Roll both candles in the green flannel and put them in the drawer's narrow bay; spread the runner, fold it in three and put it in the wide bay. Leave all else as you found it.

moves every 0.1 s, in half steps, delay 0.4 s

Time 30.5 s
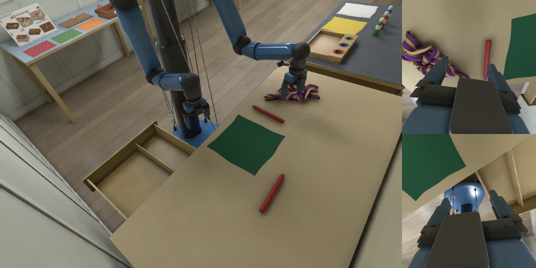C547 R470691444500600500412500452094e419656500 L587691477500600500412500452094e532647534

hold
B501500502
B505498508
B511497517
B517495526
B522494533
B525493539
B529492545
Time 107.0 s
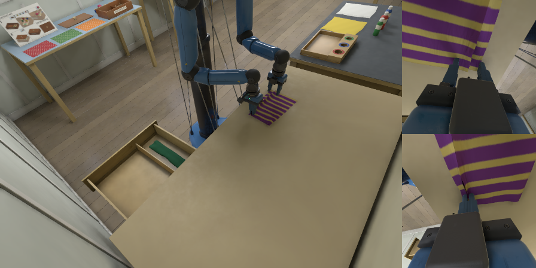C547 R542723485504600497574494433003e463663510 L577721524494600505425492566045e542663591

hold
hold
L505498496492500492490
L508494492486500484490
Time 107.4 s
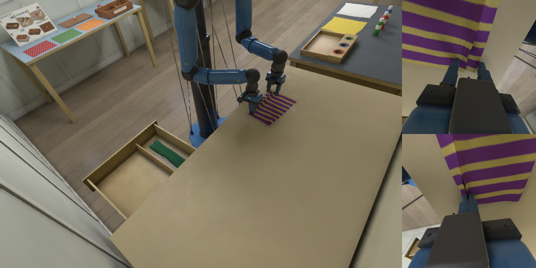C547 R542723485505600497574494433003e463663510 L576722524495600504425493566045e541663592

L507502495490500487490
L502512499496500495500
L503510497497500499497
L505504496499500498490
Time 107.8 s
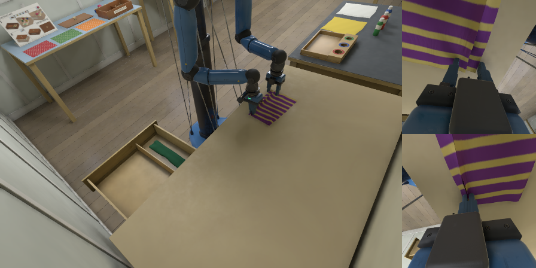C547 R542723485504600497574494433003e463663510 L577722523501600499425501566045e540663595

L507506495499500498500
L507506495499500498490
L507506495
L505504496497500499490
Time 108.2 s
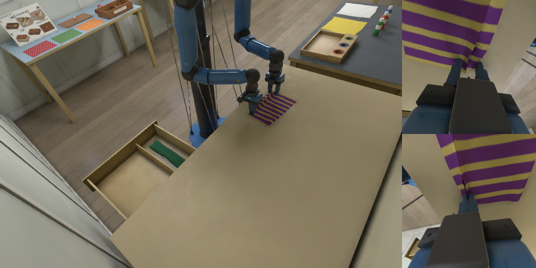C547 R542722485505600497574494433003e463663510 L578723523503600497425505566029e539663596

L507504495497500497490
L507506495498500496495
L507506495
hold
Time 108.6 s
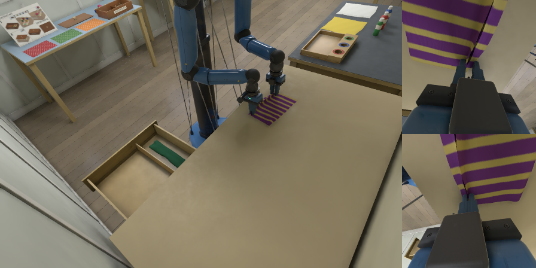C547 R542723485505600497574494433003e463663510 L579723522504600495425506566009e540663595

L504504498
L504504498
L503504497500500500490
hold
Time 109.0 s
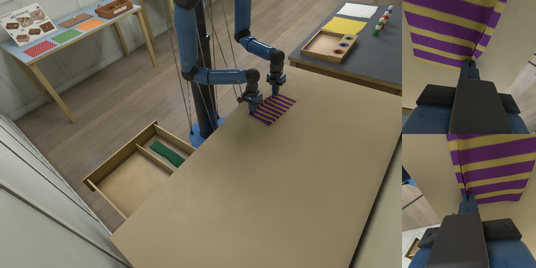C547 R542723485505600497574494433003e463663510 L580723521506600495425508566003e540663595

L502504499
R502498499 L502498499
R507482495501500502500 L505482496502500504500
R509464492504500505500 L509462492506500508500
